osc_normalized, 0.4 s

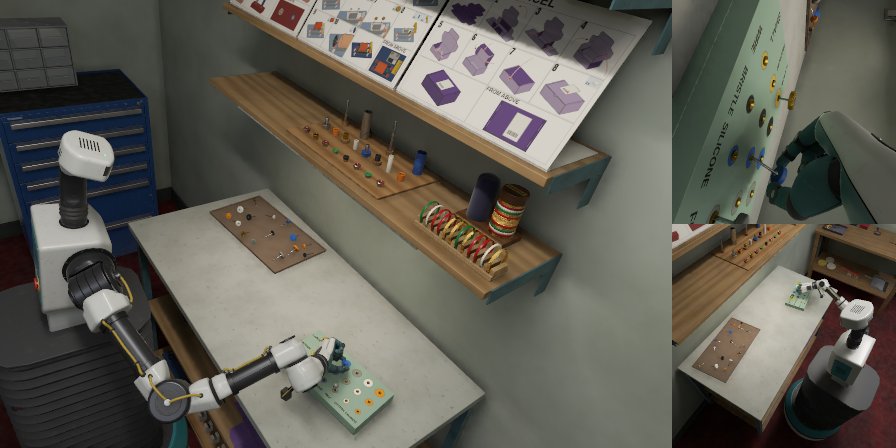R 617 -495 66, 81 -20 -55, 26 96 3, 9, tips 15 29 124, 16 62 126, 7 44 67, -10 42 60, -21 40 54. Base. Camera -11 -1204 1189, 49 66 -57, 85 -51 13

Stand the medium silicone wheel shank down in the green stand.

[-0.053, 0.013, 0.034, 0.000, 0.000, 0.000, 1.00, 0.006, 0.000, 0.002, 0.000, 0.000, 0.000, 0.000, 0.000, 0.000, 0.000, 0.000, 0.000, 0.000, 0.000, 0.000, 0.000, 0.000, 0.000]
